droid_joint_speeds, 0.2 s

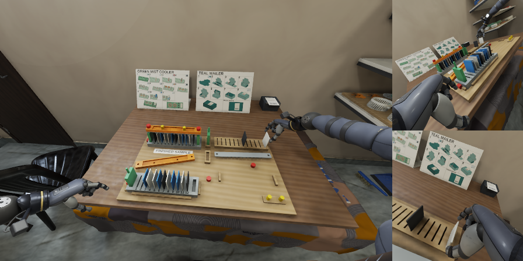R joints 88 68 -113 68 116 -28 8, 618 -502 909, 8 33 -94, 97 -26 -1, 46, tips 15 5 124, 15 88 126, 6 44 74, -10 40 66, -21 39 60. L joints 3 78 -29 101 138 -38 -66, 436 315 882, 2 -43 -90, -69 65 -32, 47, tips 15 -4 124, 15 -88 126, 6 -43 74, -10 -40 66, -22 -39 59. Torso joints 717. Base. Head -10 41. Camera 133 -15 1437, 74 -13 -66, -18 -98 0

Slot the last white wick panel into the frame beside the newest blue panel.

[-0.12, -0.03, 0.05, -0.05, 0.08, 0.06, -0.09, 0.52, 0.000, 0.000, 0.000, 0.000, 0.000, 0.000, 0.000, 0.000, 0.000, 0.000, 0.000, 0.000, 0.000, 0.000, 0.000, 0.00, 0.00, 0.00, 0.01, 0.00, 0.01, 0.00, 0.51, 0.000, 0.000, 0.000, 0.000, 0.000, 0.000, 0.000, 0.000, 0.000, 0.000, 0.000, 0.000, 0.000, 0.000, 0.000, 0.000, 0.000, 0.000, 0.00, 0.00, 0.00]
